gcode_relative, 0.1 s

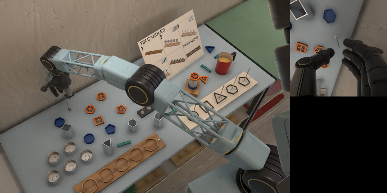R 890 498 165, 11 4 -99, 93 35 12, 20, tips 0 -23 176, 30 20 178, 0 21 178, -30 21 178. Base. Camera -69 531 1349, 52 -27 -81, -46 -89 0

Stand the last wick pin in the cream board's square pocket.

G91 G1 X0.6 Y0.8 Z-1.6 A0.0 B0.0 C0.0 S20.5
